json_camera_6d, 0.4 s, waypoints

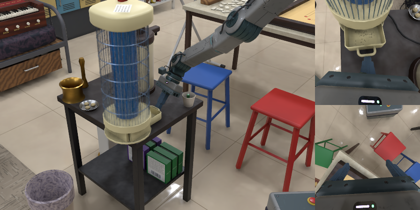R 948 -378 1567, 0 85 53, -100 3 -4, 110. L 5 6 1502, -46 87 16, -58 -43 69, 0. Camera 832, 0 -85 -53
{"right": {"position": [0.948, -0.378, 1.567], "rotation": [0.044, 0.532, -0.846, -0.999, 0.025, -0.036], "gripper": 0.110}, "left": {"position": [0.005, 0.006, 1.502], "rotation": [-0.666, -0.227, -0.710, -0.584, -0.434, 0.686], "gripper": 0.000}}

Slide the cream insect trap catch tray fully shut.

{"right": {"position": [0.948, -0.378, 1.566], "rotation": [0.044, 0.533, -0.845, -0.999, 0.025, -0.037], "gripper": 0.110}, "left": {"position": [-0.032, 0.025, 1.466], "rotation": [-0.667, -0.227, -0.710, -0.583, -0.434, 0.687], "gripper": 0.000}}
